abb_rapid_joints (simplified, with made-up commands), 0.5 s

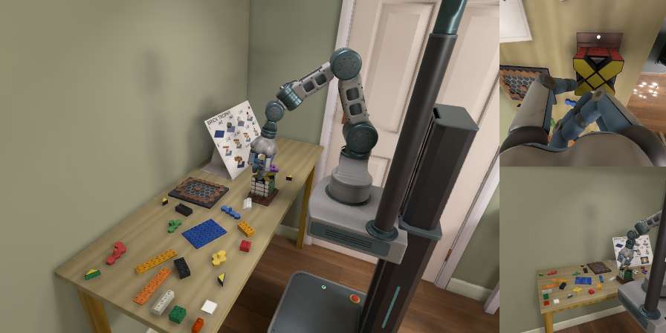R joints 86 -103 14 122 -7 34 -115, 418 -26 120, 15 15 -98, -72 70 0, 34, tips 0 -26 157, -23 0 97, 0 27 157, 14 0 131. Torso joints 578. Base. Camera 29 945 701, 35 -81 -47, -91 -42 4
MoveAbsJ [85.7,-102.5,14.0,121.7,-6.7,33.5,-114.6], v10, fine, tool0;
g_MoveTo 34.2;
Set_thumb [0.0,-26.3,157.3];
Set_index [-22.7,0.0,97.3];
Set_middle [0.0,26.9,157.5];
Set_ring [13.9,0.0,131.3];
Set_torso [577.6];
Set_base [0.0,0.0,0.0];

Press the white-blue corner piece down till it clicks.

MoveAbsJ [84.7,-113.9,9.5,128.9,4.4,27.7,-109.8], v100, fine, tool0;
g_MoveTo 34.0;
Set_thumb [0.0,-26.7,156.9];
Set_index [-23.4,0.0,98.4];
Set_middle [0.0,27.1,157.2];
Set_ring [16.6,0.0,128.8];
Set_base [0.1,0.0,0.0];
